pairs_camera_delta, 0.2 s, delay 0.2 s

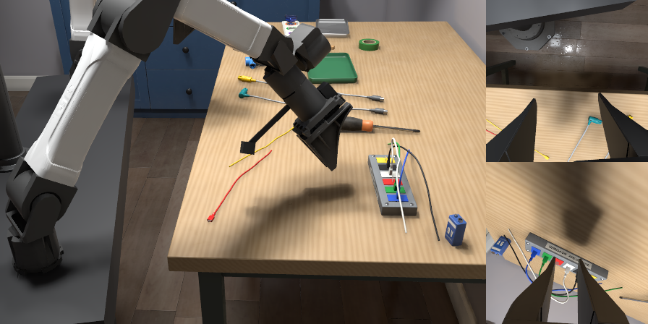R 153 1 983, 67 69 27, -15 -22 96, 28. L -151 -291 1233, -8 86 51, -8 -52 85, 75. Camera 1369, -2 -86 -51

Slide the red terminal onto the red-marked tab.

R: position x=-80 y=+11 z=-25 rotation rx=-16.0 ry=-25.1 rz=+11.7 | L: position x=+0 y=+0 z=+0 rotation rx=+0.0 ry=+0.0 rz=+0.0
